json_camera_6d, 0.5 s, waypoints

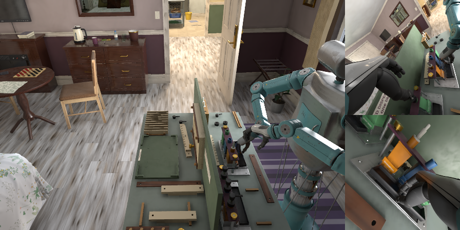R 446 237 1518, 3 82 57, -100 6 -4, 0, tips 15 39 124, 22 54 125, 4 53 125. L 381 130 1107, -12 74 66, 63 57 -52, 49, tips 15 -15 124, 21 -79 125, 4 -79 125. Base. Camera 1050, -2 -84 -54
{"right": {"position": [0.446, 0.237, 1.518], "rotation": [0.066, 0.569, -0.820, -0.997, 0.062, -0.038], "gripper": 0.000, "thumb": [0.015, 0.039, 0.124], "index": [0.022, 0.054, 0.125], "middle": [0.004, 0.053, 0.125]}, "left": {"position": [0.381, 0.130, 1.107], "rotation": [0.764, -0.360, 0.535, 0.634, 0.569, -0.523], "gripper": 0.049, "thumb": [0.015, -0.015, 0.124], "index": [0.021, -0.079, 0.125], "middle": [0.004, -0.079, 0.125]}, "base": [0.000, 0.000, 0.000]}

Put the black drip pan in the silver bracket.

{"right": {"position": [0.447, 0.245, 1.517], "rotation": [0.064, 0.552, -0.831, -0.998, 0.015, -0.066], "gripper": 0.000, "thumb": [0.016, 0.045, 0.122], "index": [0.021, 0.050, 0.124], "middle": [0.004, 0.048, 0.122]}, "left": {"position": [0.381, 0.130, 1.107], "rotation": [0.764, -0.360, 0.535, 0.634, 0.569, -0.523], "gripper": 0.049, "thumb": [0.015, -0.015, 0.124], "index": [0.021, -0.079, 0.125], "middle": [0.004, -0.079, 0.125]}, "base": [0.000, 0.000, 0.000]}
